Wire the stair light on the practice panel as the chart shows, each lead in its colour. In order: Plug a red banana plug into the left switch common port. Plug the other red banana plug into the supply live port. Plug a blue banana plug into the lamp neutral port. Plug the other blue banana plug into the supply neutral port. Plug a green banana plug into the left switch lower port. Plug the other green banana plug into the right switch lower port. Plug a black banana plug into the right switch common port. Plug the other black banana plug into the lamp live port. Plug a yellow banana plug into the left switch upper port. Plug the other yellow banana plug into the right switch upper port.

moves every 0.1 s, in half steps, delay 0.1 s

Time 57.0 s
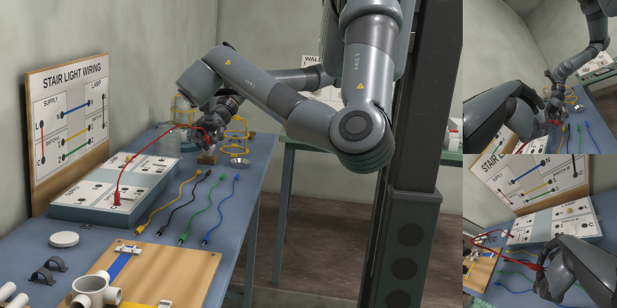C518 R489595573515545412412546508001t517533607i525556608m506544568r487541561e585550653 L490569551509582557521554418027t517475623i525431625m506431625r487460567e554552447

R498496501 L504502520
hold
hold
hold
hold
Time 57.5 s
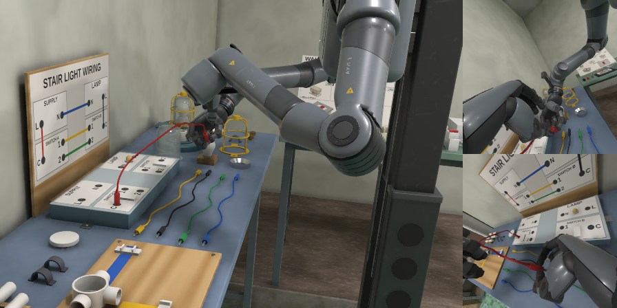C518 R489593573519540410411546502001t517533607i525556608m506544568r487541561e582548656 L491569557509582557521554419027t517475623i525431625m506431625r487460567e553554449

L497510506499502498500
L496522514498502496500
R499500498 L494534523499502494500
L493546533498504492500
L491548534499504494500
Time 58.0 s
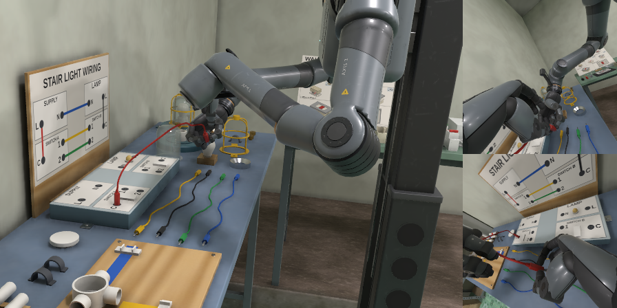C518 R489593573519540410411546502001t517533607i525556608m506544568r487541561e582548655 L491574560512582556521553418027t517475623i525431625m506431625r487460567e550555452

L491544530500502496500
L492536523
L493528517
L495520512
L497514506
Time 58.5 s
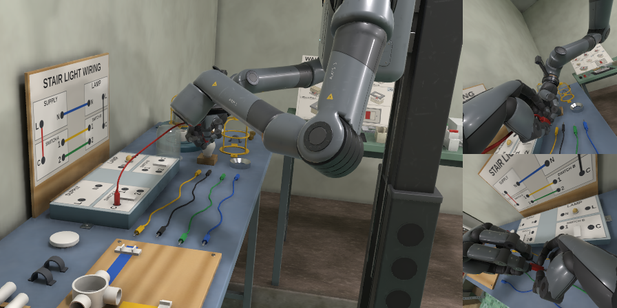C518 R489593573519540410411546502001t517533607i525556608m506544568r487541561e582548655 L489585568516582555521552417027t517475623i525431625m506431625r487460567e546559459

L499508503
hold
hold
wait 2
L500502500t500497500i500503500m500503500
L500504500t500495500i500505500m500505500
